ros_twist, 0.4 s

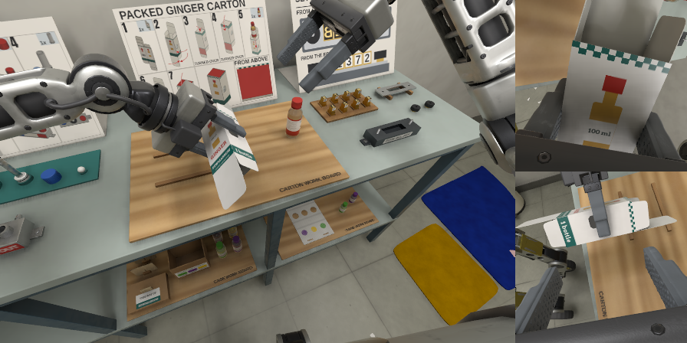R 448 -126 281, -11 70 -71, 99 16 0, 80. L 431 -5 155, 12 -70 -70, 14 -69 71, 55. Base. Head -9 51. Camera 115 -12 452, 62 -10 -78, -16 -99 0

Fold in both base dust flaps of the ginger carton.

right_twist: {linear: {x: 0.000, y: 0.000, z: 0.000}, angular: {x: 0.00, y: 0.00, z: 0.00}}
right_gripper: {position: 0.080}
left_twist: {linear: {x: 0.000, y: 0.000, z: 0.000}, angular: {x: -0.23, y: 1.37, z: 1.38}}
left_gripper: {position: 0.045}
cmd_vel: {linear: {x: 0.000, y: 0.000}, angular: {z: 0.000}}
head: {pan: 0.00, tilt: 0.00}
